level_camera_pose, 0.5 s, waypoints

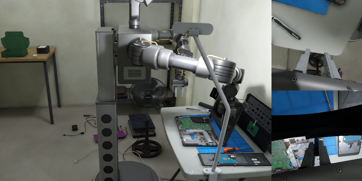R 480 677 1241, -6 100 -1, 11 0 -99, 11. L 308 688 1702, 0 100 0, -100 0 -9, 33. Base. Camera 803, 0 36 93, 100 -1 0
R620669560494600499511500401011 L577672675500600500400500491033 B500500500

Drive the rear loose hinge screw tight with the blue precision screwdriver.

R619668560497600497550498413000
